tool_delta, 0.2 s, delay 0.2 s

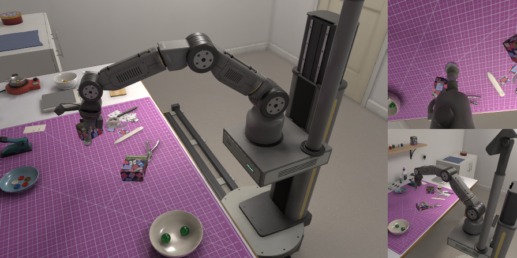R -364 652 830, -23 97 -10, -41 0 91, 0. Base. Camera 792, -1 59 81, 100 1 0

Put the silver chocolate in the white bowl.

R500500500 B500475500
